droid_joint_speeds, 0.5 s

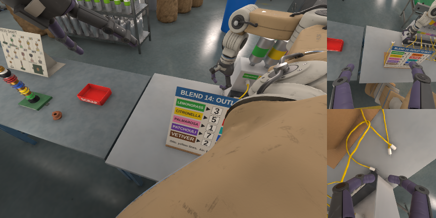R joints 43 91 -50 88 -84 -2 107, 239 -629 170, -1 -6 -100, 94 -33 1, 26, tips 0 -22 130, 0 21 131. L joints 140 -10 -108 71 -30 43 -116, 366 -166 501, 11 -57 -82, -82 -51 25, 126, tips 0 75 146, 0 -74 147. Torso joints 606. Base. Head -45 52. Camera 69 -57 648, 43 -43 -79, -71 -71 0

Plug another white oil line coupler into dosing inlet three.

[0.30, -0.16, -0.25, -0.10, -0.04, -0.04, 0.26, 0.79, 0.000, 0.000, 0.000, 0.000, 0.000, 0.000, 0.00, 0.00, 0.00, -0.01, 0.00, 0.01, 0.00, 0.00, 0.000, 0.000, 0.000, 0.000, 0.000, 0.000, -0.003, 0.000, 0.000, 0.000, 0.00, 0.00]
